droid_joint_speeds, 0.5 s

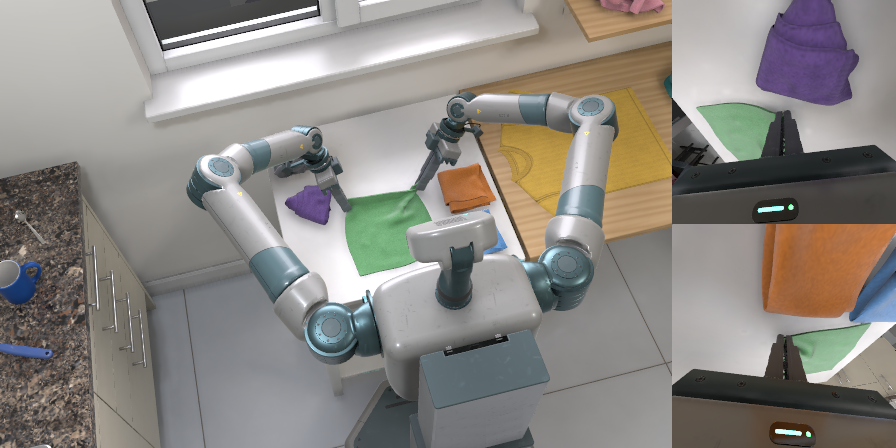R joints 90 36 -109 89 -56 58 132, 598 -100 808, -23 50 -84, -97 0 26, 3. L joints 102 28 -126 90 -53 57 134, 589 117 804, -25 -28 -93, 97 0 -26, 3. Torso joints 637. Base. Camera -530 254 2536, 52 -5 -85, -22 -97 -8

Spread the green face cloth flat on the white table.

[-0.02, -0.03, 0.01, -0.08, 0.02, 0.03, -0.04, 0.97, -0.01, 0.00, 0.01, -0.04, 0.01, 0.02, -0.02, 0.97, 0.000, 0.000, 0.000, 0.000]
